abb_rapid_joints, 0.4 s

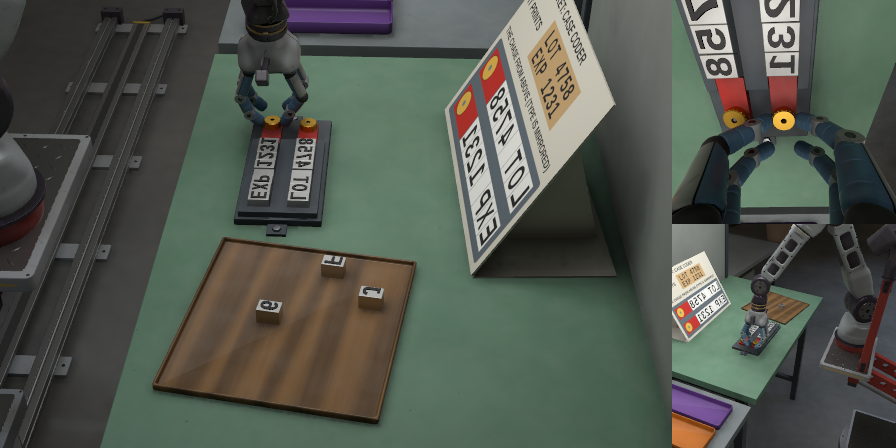R joints -30 23 124 14 29 -162, 683 254 43, 1 14 -99, -100 0 -1, 23, tips 18 -19 147, 18 20 147, -18 19 147, -18 -19 147. Torso joints 355. Camera 857 -1201 927, -4 80 -60, 100 5 -1
MoveAbsJ [-29.9,23.3,124.4,14.4,28.7,-162.4], vmax, fine, tool0;
g_MoveTo 22.8;
Set_thumb [18.3,-19.2,146.8];
Set_index [18.4,19.5,147.0];
Set_middle [-18.4,19.3,146.5];
Set_ring [-18.4,-19.3,146.6];
Set_torso [355.0];

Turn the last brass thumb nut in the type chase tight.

MoveAbsJ [-30.8,22.7,125.5,8.4,24.7,-124.8], vmax, fine, tool0;
g_MoveTo 3.8;
Set_thumb [18.3,-2.5,139.2];
Set_index [18.4,-4.6,135.5];
Set_middle [-18.4,-5.4,136.1];
Set_ring [-18.4,5.4,136.2];
